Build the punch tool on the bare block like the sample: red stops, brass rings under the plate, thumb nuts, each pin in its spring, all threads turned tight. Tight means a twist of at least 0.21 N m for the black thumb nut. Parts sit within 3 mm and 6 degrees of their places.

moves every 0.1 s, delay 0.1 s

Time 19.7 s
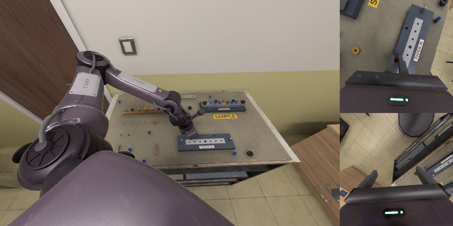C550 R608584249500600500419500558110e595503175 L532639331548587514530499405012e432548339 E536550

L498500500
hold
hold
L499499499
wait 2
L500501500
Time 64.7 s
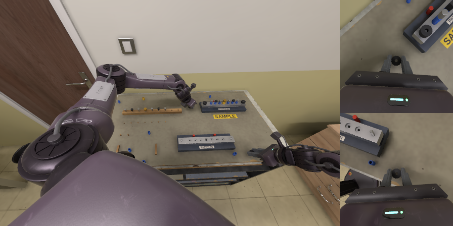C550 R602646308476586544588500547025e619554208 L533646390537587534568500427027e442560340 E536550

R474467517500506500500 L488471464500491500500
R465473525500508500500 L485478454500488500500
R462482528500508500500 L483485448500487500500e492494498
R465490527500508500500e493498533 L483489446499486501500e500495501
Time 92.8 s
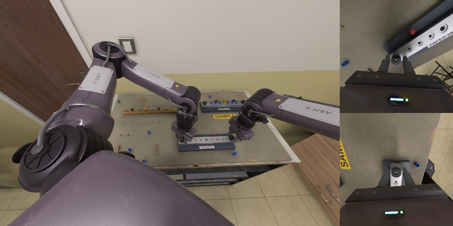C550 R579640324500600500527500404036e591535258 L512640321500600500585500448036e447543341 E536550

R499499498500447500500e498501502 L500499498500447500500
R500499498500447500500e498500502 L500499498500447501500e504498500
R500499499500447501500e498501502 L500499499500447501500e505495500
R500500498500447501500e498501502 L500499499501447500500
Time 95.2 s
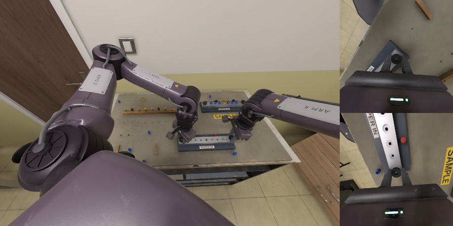C550 R580640324500600500508500600025e590532258 L512640321500600500438500579027e447544341 E536550

R500499499500541500500 L500500498500542500500e503493500
R500499499500550500500 L500500498500551500500
R500499498501551500500 L500500498500553500500
R500499498501551500500 L500500499500553500500e506491499
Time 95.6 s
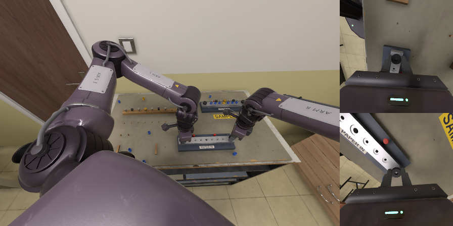C550 R580640324500600500565500576025e592537257 L512640321500600500497500600027e448542341 E536550

R500499498501551500500 L500500499500553500500
R500499498501551500500 L500500499500552500500
R500499498500551500500 L500500499500552500500
R499499498500551500500 L500500499500553500500e505492499
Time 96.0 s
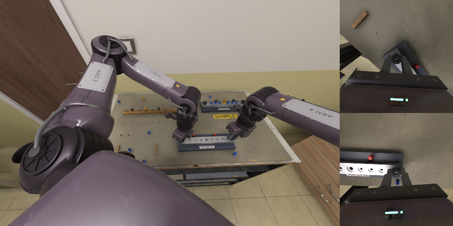C550 R580640324500600500600500508025e595543256 L512640321500600500570500571027e449538341 E536550

R499499498500552500500e500506501 L500500499500553500500
R499499498500551500500e498500502 L500500499500553500500
R499499498500551500500e498499502 L500500499500553500500
R499499498500551500500e498500502 L500500499500553500500
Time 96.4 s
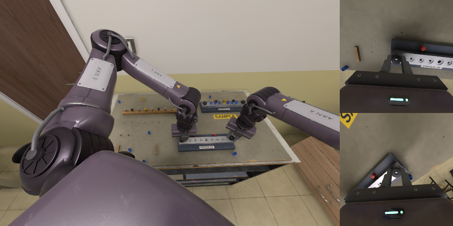C550 R580640324500600500576500435025e596546256 L512640321500600500600500497027e451535340 E536550

R499499498500551500500e498501502 L500500499500552500500
R499499498500552500500e496500503 L500500499500553500500e502499499
R499499498499551500500e496501503 L500500499500553500500e498505501
R499499498499551500500e497501503 L501500499500553500500
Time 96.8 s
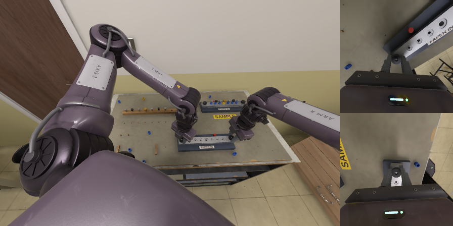C550 R580640324500600500507500400025e596545255 L512640321500600500567500425027e452532339 E536550

R499499499500551500500e497500503 L501500499500553500500
R499499499499551500500e496501504 L501500499500553500500e500503501
R499499499499552500500e497500503 L499500498500551500500
R499499499500552500500 L499500498499539500500
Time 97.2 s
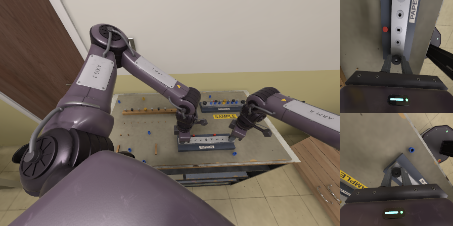C550 R579640324500600500434500425025e596545256 L512640321500600500493500400026e452531340 E536550

R499499499500550500500e497502503 L499500499500526500500
R500499499500540500500 L499500499500514500500
R500499498500527500500 L499499499500506500500
R500500498500515500500
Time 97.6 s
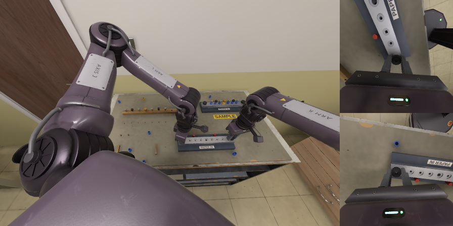C550 R579640324500600500402500478026e596546256 L513640321501600500463500407025e452531339 E536550

hold
R499500499500503500500
hold
R500500498500502500510 L499499499500502501512
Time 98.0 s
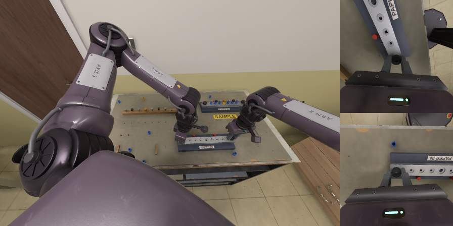C550 R579640324500600500401500485026e596547256 L512640321501600500462500408025e452531339 E536550

hold
hold
hold
hold
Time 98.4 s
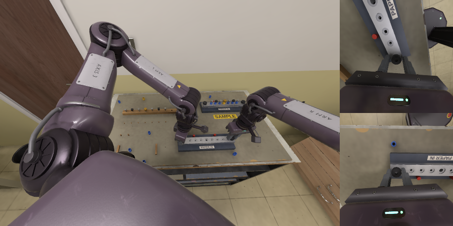C550 R580640324500600500401500486034e596547255 L512640321500600500461500408037e453531339 E536550

R500499499 L500500499
R499497499e498497502 L500498499
R499488499e497486501 L499488499
R500477499e497480500 L499477499
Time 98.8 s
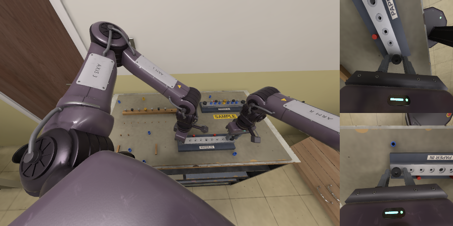C550 R579640324500600500401500487036e596547255 L512639321499600500460499408037e453531339 E536550

R499468498e497476498 L500469498
R499466498e495473498 L500467498
R500473498e495480499 L500473498
R500481499e495486500 L500481499
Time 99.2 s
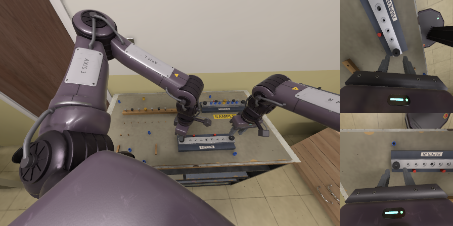C550 R580626324500600500401500487036e595535254 L512626321500600500460500408037e448525337 E536550

R500489499e495489500 L501488500500500500500
R501494499e496494501 L500494499
R500497499e497497501
L500499498
